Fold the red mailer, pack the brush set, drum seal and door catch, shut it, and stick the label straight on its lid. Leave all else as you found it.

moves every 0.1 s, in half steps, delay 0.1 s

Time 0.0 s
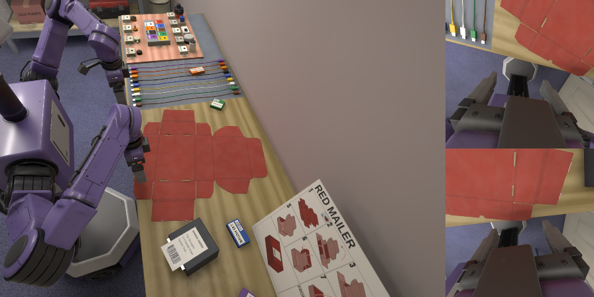C552 R449677358500600500535500406094e426636279 L423662424500600500534500406094e366616486

hold
R500496500 L500496500
R500488500e500488500 L500488500e500488500
R500476500e500476500 L500476500e500476500
R500460500e500460500 L500462500e500460500
R500448500e500450500 L500448500e500450500
R500436500e498440502 L500436500e498442498
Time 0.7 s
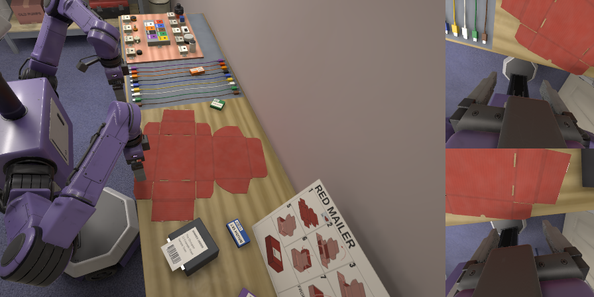C552 R449673358500600500535500406094e425631279 L423658424500600500534500406094e366611486

R500434500e498438502 L498434500e498440498
R500438500e498440502 L498438500e498442498
R498442500e500444500 L500442500e500444500
R498444500e500444500 L500444500e500444500
R500444500e500444500 L500444500e500444500
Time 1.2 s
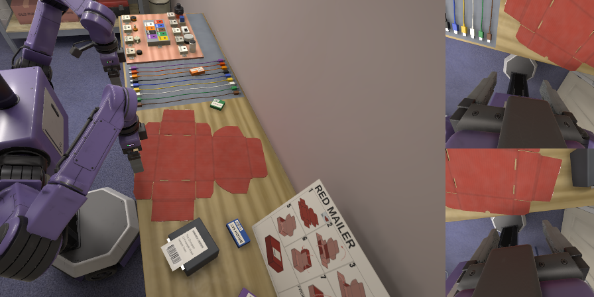C552 R449660358500600500535500406094e425618279 L423645424500600500535500406094e366599485

R500444500e500444500 L500442500e500444500
R500446500e500446500 L500446500e500446500
R500444500e500446500 L500446500e500446500
R500446500e500446500 L500446500e500446500
R500446500e500446500 L500446500e500446500
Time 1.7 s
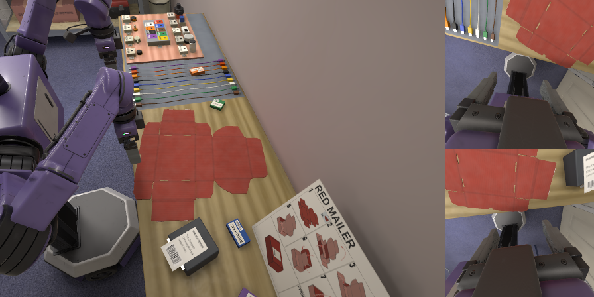C552 R449649358500600500535500406094e425607279 L423634424500600500534500406094e366588485

R500448500e500446500 L500446500e500446500
R500446500e500446500 L500446500e500446500
R500448500e500446500 L500448500e500446500
R500446500e500446500 L500446500e500446500
R500448500e502448500 L500448500e500446502
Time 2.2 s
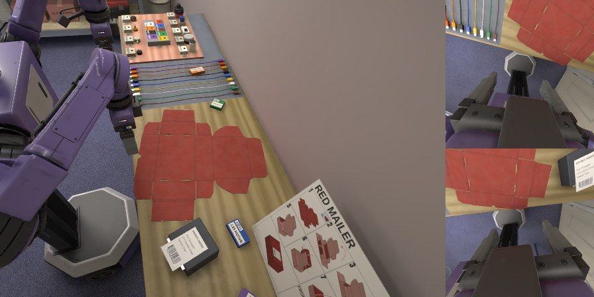C552 R450638358500600500535500406094e425596279 L423623424500600500534500406094e366577485

R498452500e502450498 L500454500e502448502
R498464500e504458499 L500466500e503456505
L500480500
hold
hold
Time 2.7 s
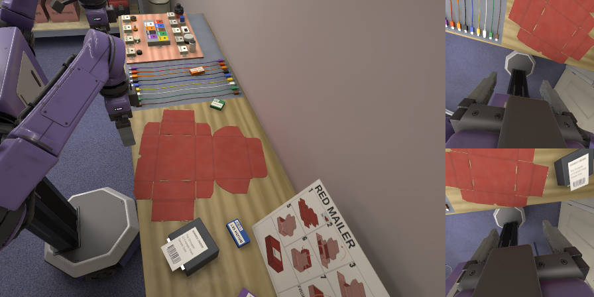C552 R449630358500600500535500406094e426589279 L423615424500600500534500406094e367569486

hold
B500500497
R500498502 B500500485
B500500466
R500498498 B500500449
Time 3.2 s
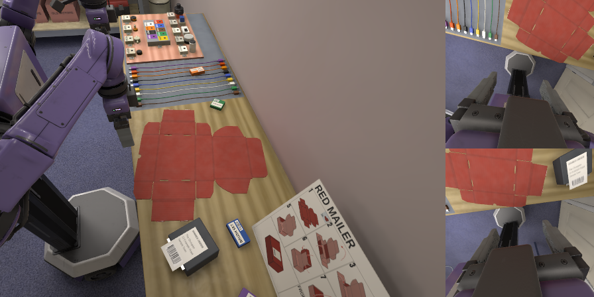C552 R448630354500600500530500405094e421589276 L425615422500600500530500405094e371569485

B500500443
B500500446
R498500498 B500500458
B500500476
R499498506
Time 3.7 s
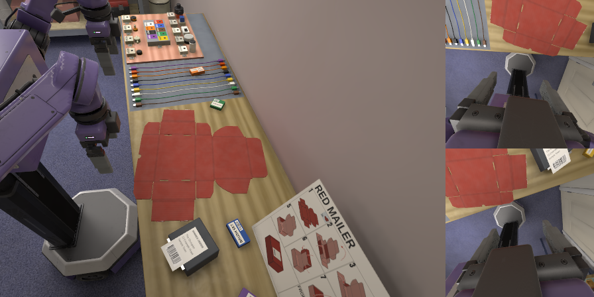C552 R443630336500600500514500401094e403589264 L431615406500600500514500401094e388569479

R501498506
hold
hold
hold
hold
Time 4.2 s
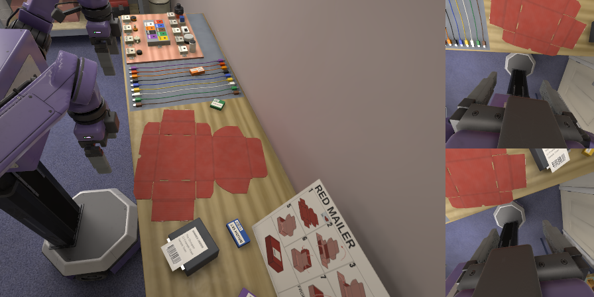C552 R443630337500600500514500401094e403589264 L431615407500600500514500401094e388569479

hold
hold
L502500500
L508502499499498496500
L521506498499496492500
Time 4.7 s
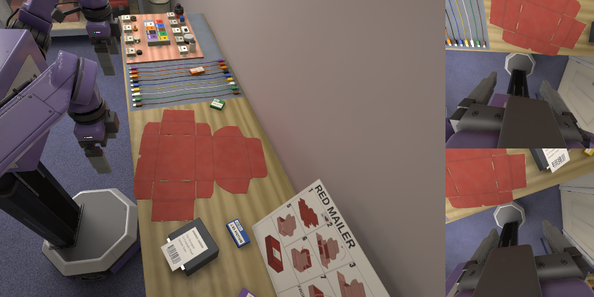C552 R443630337500600500514500401094e403589264 L431615407501600500514500401094e388569479

L535510496497492485500
L554514496496488479500
L571516493491484472500
L587518490488480465500
L600516486483478460500
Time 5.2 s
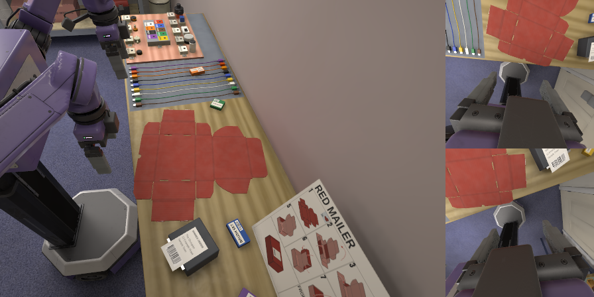C552 R443630337500600500514500401094e403589264 L442618406516599497522493403094e390571479

L613514482480476456500e527528509
L622510476472476452500
L628504469465476447500
L629498461457478445500
L625490452451482446500
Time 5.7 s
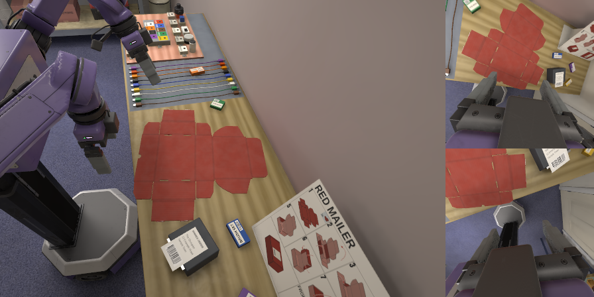C552 R443630337500600500514500401094e403589264 L467620401548586484532466411094e396577481

L614484442443488447500e530542512
L602476431436494450500e530544512
L584474422429504454500e530548514
L558472415426514462500e530554514
L531476408424526472500e530558514
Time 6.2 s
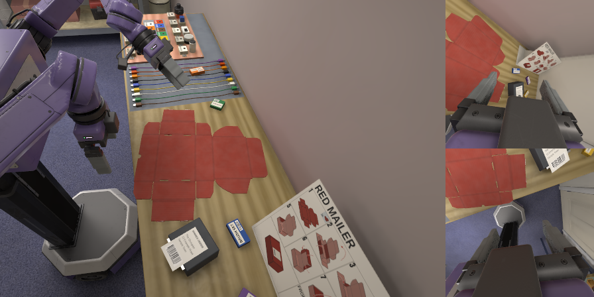C552 R443630337500600500514500401094e403589264 L487616387573553456517424437094e403586483

L499482404424536480500e528562513
L469490405427548490500e526564513
L437502409433560500500e524566513
L412514415444570508500e522566512
L392526425457578512500e524562504
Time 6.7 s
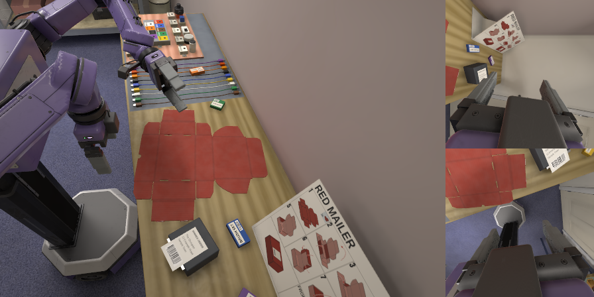C552 R443630337500600500514500401094e403589264 L482614369554517418498402479094e408598485

L381542437475582512500e525556495
L379564451498584512500e524550490
L386588469521582510500e528544479
L400618492541574510500e527538476
L421646518561564509500e525538476
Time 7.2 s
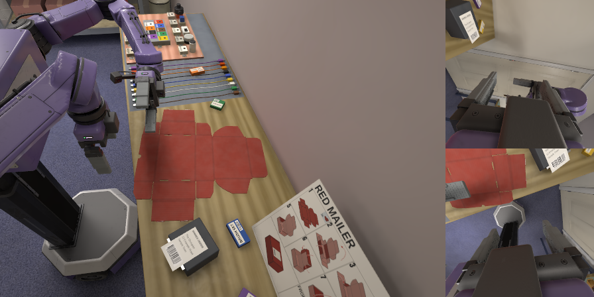C552 R443630337500600500514500401094e403589264 L459627359501517402496402482094e413608483

L445666543576550508500e523536476
L472674566586538506500e524534472
L498674587593522503500e522528471
L522664604596510499500e519526473
L540648613594498495500e517526475
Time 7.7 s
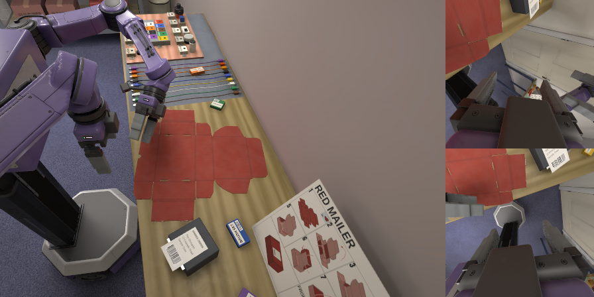C552 R443630337500600500514500401094e403589264 L453660371476566429491426434094e417615478

L553628618589490490500e515522476
L561606619584484487500e512524480
L564584614576480484500e509520483
L564564605566478482500e509518483
L558546592559478480500e506516487
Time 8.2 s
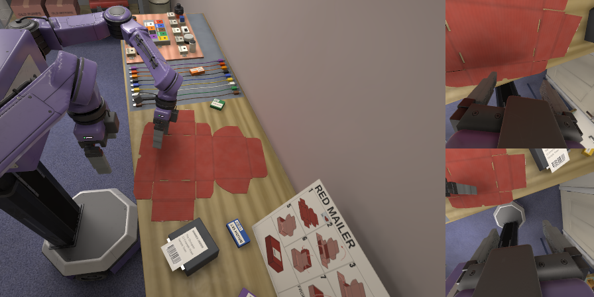C552 R443630337500600500514500401094e403589264 L464682394487596474496473404094e420620474

L551532579548480480500e506516489
L541520563538484483500e503510492
L530512546527488487500e503506494
L519506528518492491500e503500492
L510502514e503504496
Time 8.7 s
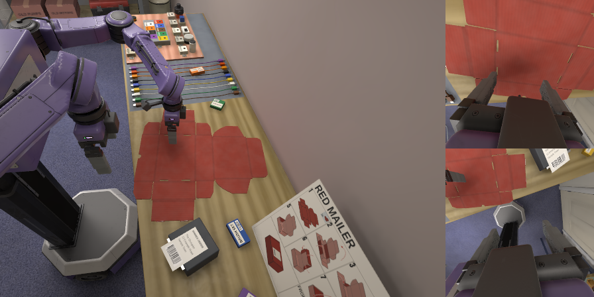C552 R443630337500600500514500401094e403589264 L472686407499600498505498400094e421622473

Le500500498
hold
hold
hold
R528532503500502500460 L500540500
R555564508500502500460 L500580500e498542498
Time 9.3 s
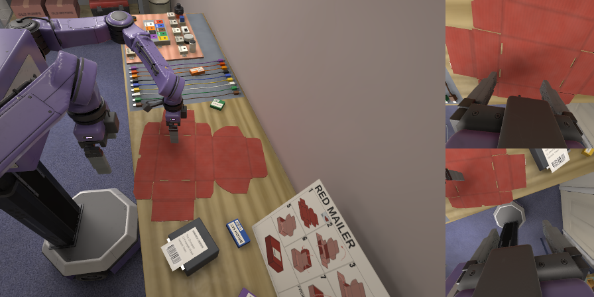C552 R443630337500600500514500401094e403589265 L473687407500600500506500400094e421622472

R579592511500504500460 L500614502e499564492
R591602513500504500460 L502618502
R592604511500504500460 L500594502
R590604510500504500484e558532529 L498562500
R588602510e559536533 L498536500
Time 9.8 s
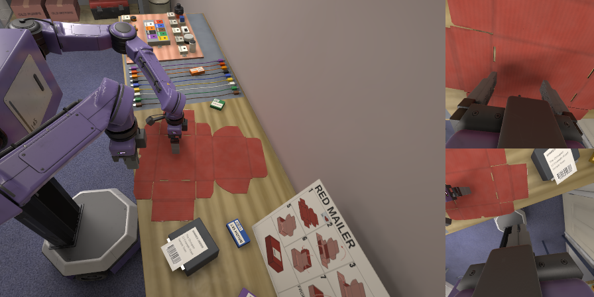C552 R459648339499600500512500401000e414593270 L473707408500600500506500400094e421633470

R588602510500504498500e559538535 L500524498498500500500
R592602511e557534541 L500516500
R591604513500504498500e557540543
R593606513500504498500 L500512502
R593606513500504498500
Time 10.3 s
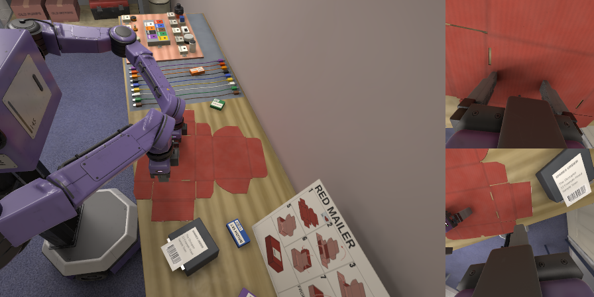C552 R476668342499600500509500400000e427600278 L473710407500600500506500400094e421634470

R591604513500504498500
R592604511500504498500
R592604511500504498500e549562564
R588606510500504498500e545570565
R568614508e538572560
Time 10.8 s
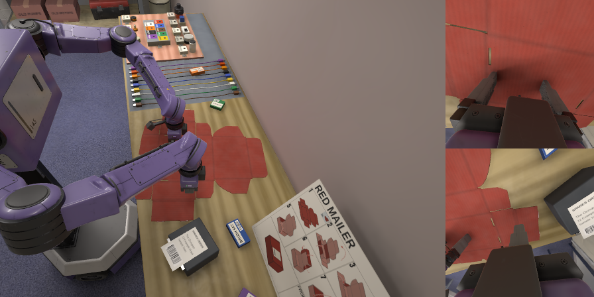C552 R495689344499600500507500400000e437611291 L473710407500600500506500400094e421634470

R544616506e528570548
R522588504
R510550502
hold
hold
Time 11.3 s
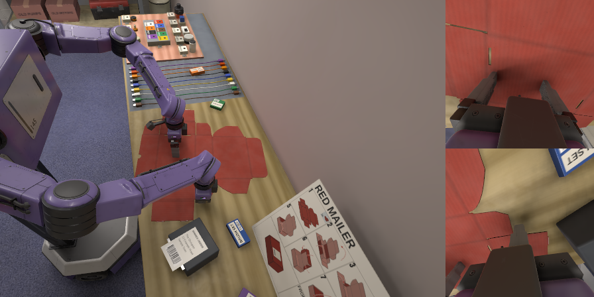C552 R502706345500600500506500400000e440620298 L473710407500600500506500400094e421634470

hold
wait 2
R504502501
R506502501
hold
hold
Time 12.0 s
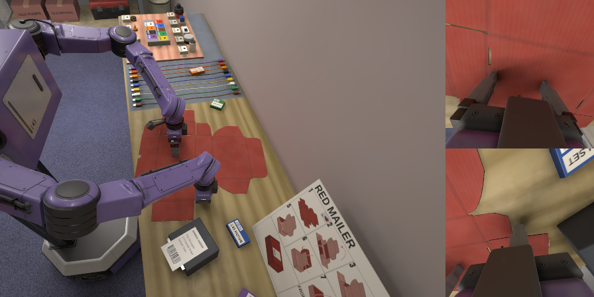C552 R502707345500600500506500400000e441621298 L473710407500600500506500400094e421634470

hold
R502516502 L500516502
R501528506 L500520502
R500528512
R503518517
R503508519
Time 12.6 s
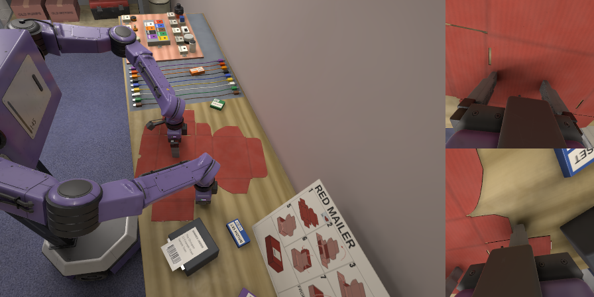C552 R502710346500600500506500400000e441622300 L473710407500600500506500400094e421634470

R503502515502500500500
R502498511504500501500
R503492507510500502500
R503484507516500501500
R502476509520500502500
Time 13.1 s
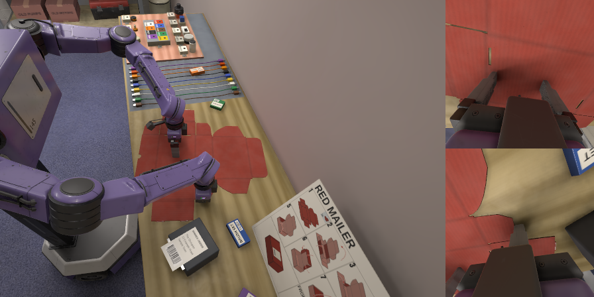C552 R502709348500600502506502400000e441622299 L473710407500600500506500400094e421634470

R504468513526500503500
R503462517530500502500
R502458525536500503500
R502456533540500503500e483508458
R502456545540500503500e483512468
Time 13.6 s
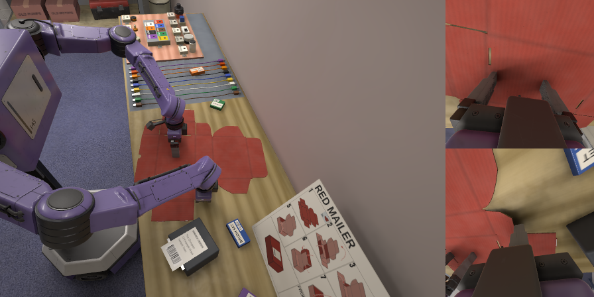C552 R502702350499598521506521402000e438621291 L473710407500600500506500400094e421634470

R500458557538500503500e488514477
R499464571526500501500e504504503
R499474583516500501500e514500525
R499492595e520500544
R500506598e522506557
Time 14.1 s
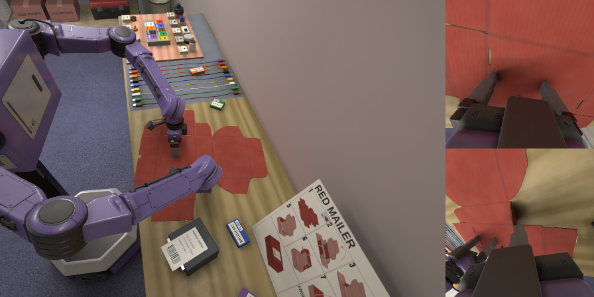C552 R501694362498592540505540409000e439622292 L473710407500600500506500400094e421634470

R499530595e523516563
R498552589e522528567
R499570571e515536560
R500576553e511542551
R500558531
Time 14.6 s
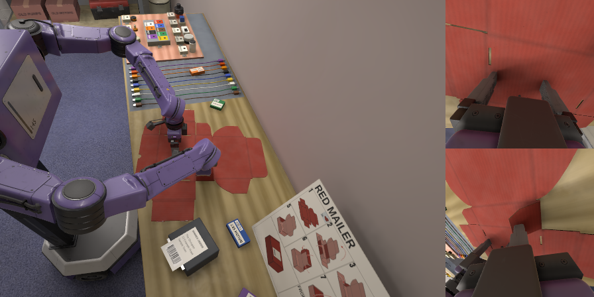C552 R500702379497591541505541409000e442628305 L473710407500600500506500400094e421634470

R501532508
R502494468496500499500
R501466427492500501500
R501448396490500500500
R494444389488500500500e473456416
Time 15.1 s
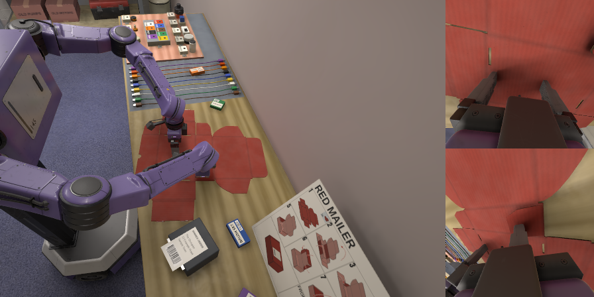C552 R500704376498592539505539408000e441625300 L473710407500600500506500400094e421634470

R470460399486500501500
R442480416482500501500
R413504433478500500500
R392520444474500499500e461470434
R379530449473500501500
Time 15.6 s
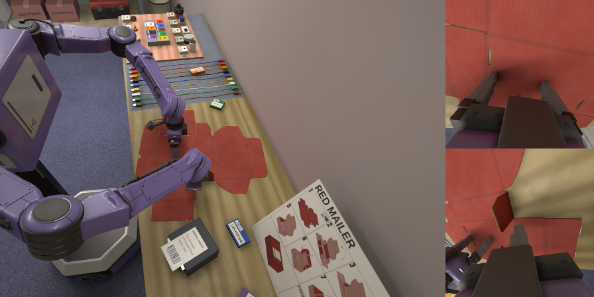C552 R490698357499596528505528404000e434617284 L473710407500600500506500400094e421634470

R377532453473500501500
R375532452473500501500
R375532452473500501500e470484464
R375532452473500501500e472490466
R382530456476498500500e475496471
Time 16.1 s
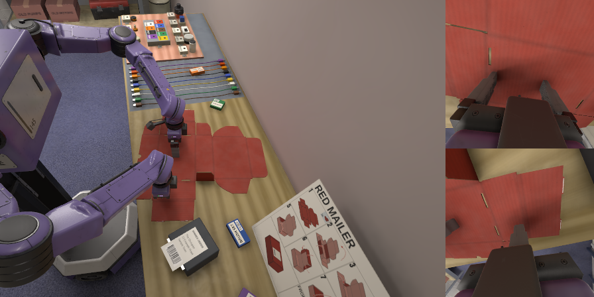C552 R464704347500600510505510401000e427614275 L473710407500600500506500400094e421634470

R414522468482498501500
hold
hold
R498502500498500502500
hold
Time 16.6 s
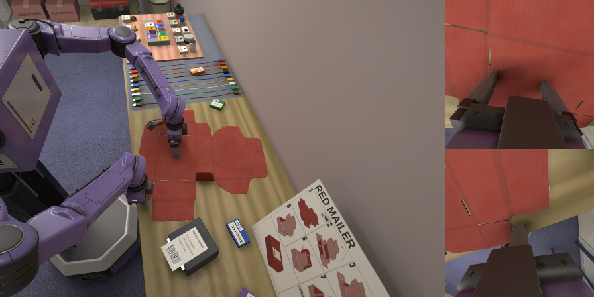C552 R451707342500600500506500400000e425613273 L473710407500600500506500400094e421634470

hold
hold
R504514503
R503524505
R504526511
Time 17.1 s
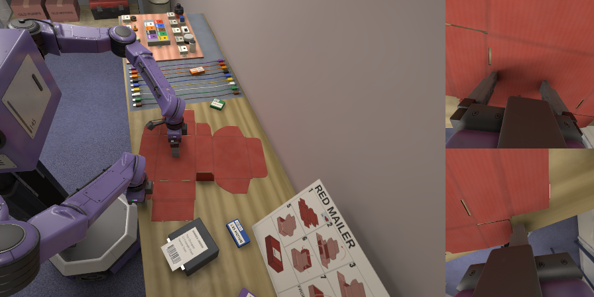C552 R451709342500600500506500400000e426613273 L473710407500600500506500400094e421634470

R503516517
R503506517
R503502515
R504498509504500501500
R505492507510500500500
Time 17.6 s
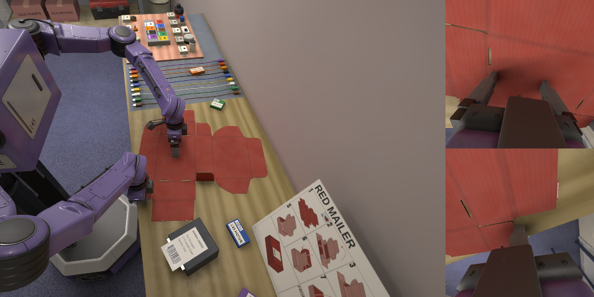C552 R450710344500600500506500400000e428614276 L473710407500600500506500400094e421634470

R504482509516500501500
R504474509520500500500
R504466513526500501500
R503462517530500502500
R504458525536500503500e451518454
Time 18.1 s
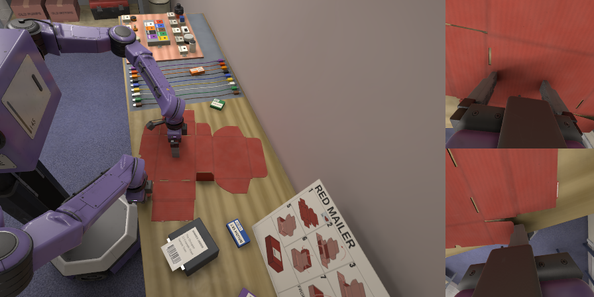C552 R450705345499599513506514401000e422614269 L473710407500600500506500400094e421634470

R502456533540500503500
R502456545542502502500
R502458555538502501500
R501464571528500501500
R501474584
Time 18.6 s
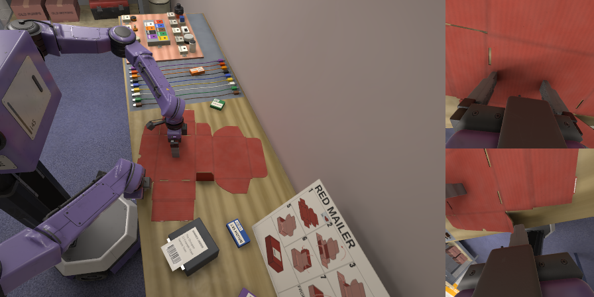C552 R450696354498593538505538408000e415617263 L473710407500600500506500400094e421634470

R499488593e559486554
R498504597e568490563
R499528595e571504576
R498550589
R499568571
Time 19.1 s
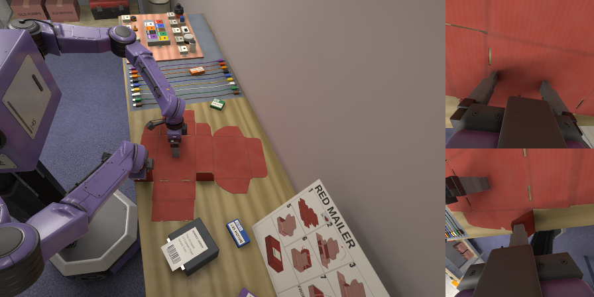C552 R449698372498592540506540409000e429615276 L473710407500600500506500400094e421634470

R498576553
R501558529
R503532507
R509492465496502499500e481496470
R514466425492502501500e457482437
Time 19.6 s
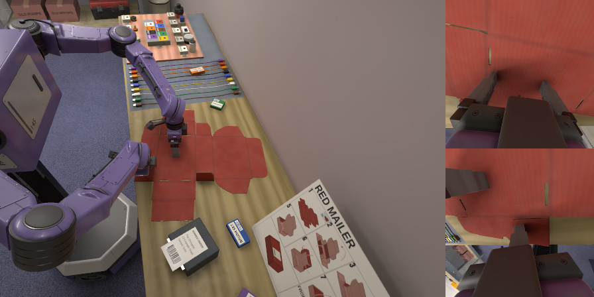C552 R449707378498591540506540409000e433619283 L473710407500600500506500400094e421634470

R519448396490500500500e438476419
R523446384488500500500e428476416
R536464383484500501500e440484438
R552486384478500500500e457490459
R568512384471500501500e477492480
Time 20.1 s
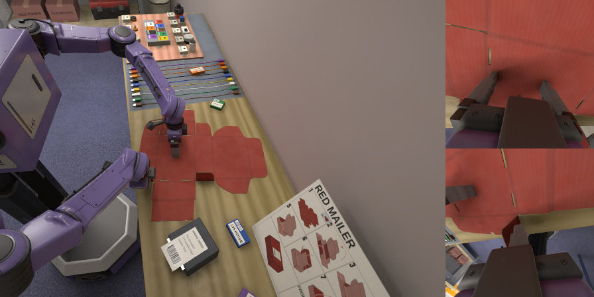C552 R454698356499595532505532405000e421615268 L473710407500600500506500400094e421634470

R580528387467498500500e495496495
R586536386465500500500e509500508
R588538386465500500500e512502510
R588540386466500498500
R583538393468500498500
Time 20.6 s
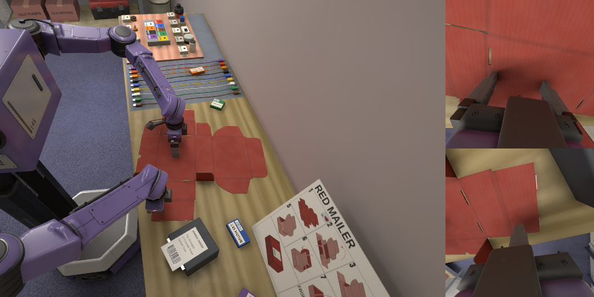C552 R470704333499599510505510401000e422615269 L473710407500600500506500400094e421634470

R561528422476500500500
R537516456486500499500
hold
hold
hold
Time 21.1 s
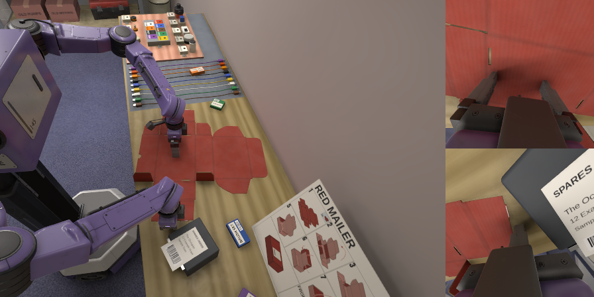C552 R477708323500600500505500400000e424615271 L473710407500600500506500400094e421634470

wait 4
R504504501
hold
hold
R504514503
R503524507
R504524513
